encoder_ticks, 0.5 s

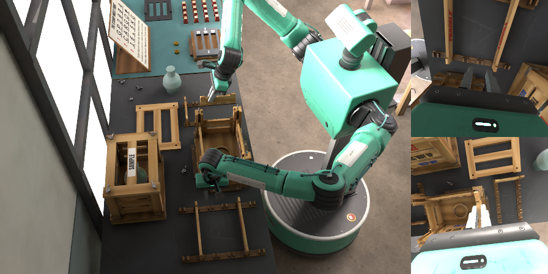R joints 137 34 -122 114 -76 72 85, 554 -155 261, 33 -9 -94, -24 -97 0, 8. L joints 104 31 -107 80 104 -83 -60, 687 193 132, 0 0 -100, 96 -26 0, 30. Torso joints 542. Base. Camera 980 956 1472, -21 -60 -77, -93 36 -2
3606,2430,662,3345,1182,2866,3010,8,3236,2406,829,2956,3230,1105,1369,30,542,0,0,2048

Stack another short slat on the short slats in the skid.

3605,2420,663,3345,1184,2866,3033,0,3165,2378,830,2741,3215,1119,1192,30,543,0,0,2048
